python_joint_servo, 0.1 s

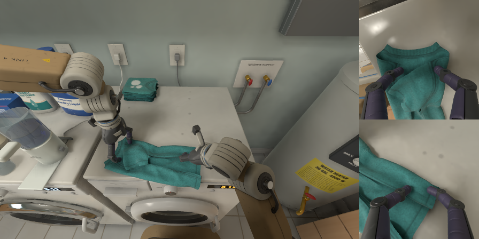R joints 11 -9 -30 122 -31 -99 122, 386 -25 19, 53 28 -80, 46 -89 0, 30, tips 0 -24 146, 0 23 147. L joints 109 27 -115 106 -70 10 -25, 384 223 18, 0 0 -100, 98 -21 0, 60, tips 0 38 145, 0 -38 146. Torso joints 458. Base. Head 3 46. Camera 105 5 478, 69 4 -72, 5 -100 0
right.servo_j([0.197, -0.160, -0.524, 2.132, -0.547, -1.730, 2.130])
right.gripper.move(0.030)
right.move_thumb(0.000, -0.024, 0.146)
right.move_index(0.000, 0.023, 0.147)
left.servo_j([1.898, 0.480, -2.006, 1.853, -1.217, 0.168, -0.439])
left.gripper.move(0.060)
left.move_thumb(0.000, 0.038, 0.145)
left.move_index(0.000, -0.038, 0.146)
torso.move(0.458)
base.move(0.000, 0.000, 0.000)
head.move(0.051, 0.799)

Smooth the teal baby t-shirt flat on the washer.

right.servo_j([0.196, -0.164, -0.521, 2.133, -0.546, -1.730, 2.121])
right.gripper.move(0.031)
right.move_index(0.000, 0.024, 0.146)
left.servo_j([1.898, 0.483, -2.005, 1.859, -1.219, 0.165, -0.429])
left.gripper.move(0.062)
left.move_index(0.000, -0.041, 0.147)
